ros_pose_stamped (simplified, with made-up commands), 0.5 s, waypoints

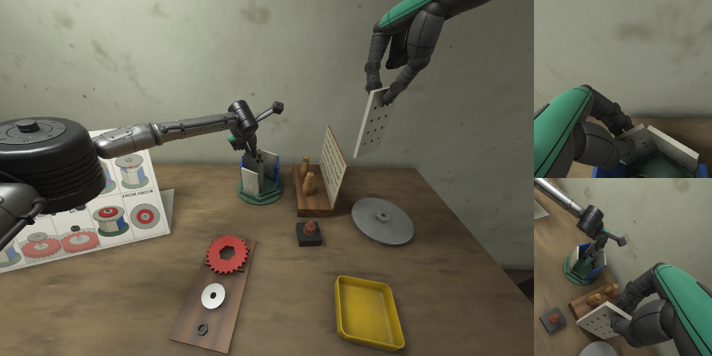R 430 -172 397, 0 -1 -100, 87 49 -1, 1, tips 16 37 124, 23 53 126, 7 53 125, -10 43 56, -22 41 51. L 696 48 113, 14 -21 -97, -89 -46 -3, 1, tips 15 -37 124, 24 -53 125, 6 -53 126, -10 -43 56, -22 -42 50. Base. Head 0 36. Camera 125 0 496, 76 0 -65, 0 -100 0
right_pose: {position: {x: 0.4304, y: -0.1725, z: 0.3968}, orientation: {x: -0.503, y: -0.864, z: 0.003, w: 0.000}}
right_gripper: {position: 0.0012}
right_thumb: {thumb_x: 0.0155, thumb_y: 0.0372, thumb_z: 0.1239}
right_index: {index_x: 0.0235, index_y: 0.0535, index_z: 0.1257}
right_middle: {middle_x: 0.0068, middle_y: 0.0535, middle_z: 0.1253}
right_ring: {ring_x: -0.0103, ring_y: 0.0432, ring_z: 0.0561}
right_little: {little_x: -0.0219, little_y: 0.0415, little_z: 0.0508}
left_pose: {position: {x: 0.6957, y: 0.0485, z: 0.1135}, orientation: {x: 0.846, y: -0.518, z: 0.116, w: 0.053}}
left_gripper: {position: 0.0010}
left_thumb: {thumb_x: 0.0147, thumb_y: -0.0370, thumb_z: 0.1244}
left_index: {index_x: 0.0237, index_y: -0.0532, index_z: 0.1253}
left_middle: {middle_x: 0.0057, middle_y: -0.0526, middle_z: 0.1256}
left_ring: {ring_x: -0.0098, ring_y: -0.0427, ring_z: 0.0558}
left_little: {little_x: -0.0220, little_y: -0.0420, little_z: 0.0505}
base: {forward: 0.0000, left: 0.0000, turn_left: 0.000}
head: {pan: -0.001, tilt: 0.628}

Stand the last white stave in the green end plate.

right_pose: {position: {x: 0.4303, y: -0.1726, z: 0.3969}, orientation: {x: -0.503, y: -0.864, z: 0.003, w: 0.000}}
right_gripper: {position: 0.0000}
right_thumb: {thumb_x: 0.0172, thumb_y: 0.0501, thumb_z: 0.1197}
right_index: {index_x: 0.0216, index_y: 0.0467, index_z: 0.1224}
right_middle: {middle_x: 0.0060, middle_y: 0.0468, middle_z: 0.1221}
right_ring: {ring_x: -0.0104, ring_y: 0.0435, ring_z: 0.0559}
right_little: {little_x: -0.0214, little_y: 0.0410, little_z: 0.0513}
left_pose: {position: {x: 0.6959, y: 0.0484, z: 0.1079}, orientation: {x: 0.846, y: -0.518, z: 0.116, w: 0.054}}
left_gripper: {position: 0.0019}
left_thumb: {thumb_x: 0.0148, thumb_y: -0.0356, thumb_z: 0.1244}
left_index: {index_x: 0.0237, index_y: -0.0542, index_z: 0.1252}
left_middle: {middle_x: 0.0058, middle_y: -0.0537, middle_z: 0.1256}
left_ring: {ring_x: -0.0099, ring_y: -0.0429, ring_z: 0.0558}
left_little: {little_x: -0.0217, little_y: -0.0420, little_z: 0.0504}
base: {forward: 0.0000, left: -0.0002, turn_left: 0.000}
